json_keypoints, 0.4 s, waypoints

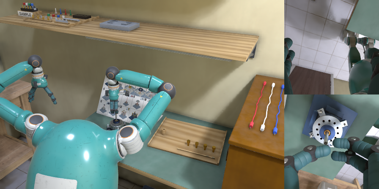R 376 -68 1042, 0 -1 -100, -97 -22 1, 1, tips 0 -10 130, 12 10 132, -12 6 130. L 320 341 1095, 0 0 -100, 0 -100 0, 126, tips 0 75 145, 12 -74 147, -12 -74 147. Camera -834 -500 1815, 86 20 -46, 22 -98 0
{"right": {"points": [376.1, -66.5, 1161.8, 385.9, -65.8, 1041.7, 365.2, -70.5, 1041.9], "thumb": [0.0, -10.3, 129.9], "index": [11.5, 9.8, 131.8], "middle": [-11.5, 6.2, 130.2]}, "left": {"points": [319.8, 341.3, 1214.5, 319.7, 268.4, 1094.4, 319.7, 414.5, 1094.6], "thumb": [0.0, 75.1, 145.4], "index": [11.5, -74.0, 146.6], "middle": [-11.5, -74.0, 146.6]}}

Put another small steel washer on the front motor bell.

{"right": {"points": [360.7, -17.8, 1116.1, 371.0, -17.5, 996.1, 350.3, -19.7, 996.1], "thumb": [0.0, -8.1, 128.7], "index": [11.5, 6.1, 129.9], "middle": [-11.5, 5.8, 130.3]}, "left": {"points": [319.8, 341.5, 1214.7, 320.0, 268.5, 1094.7, 319.6, 414.6, 1094.7]}}
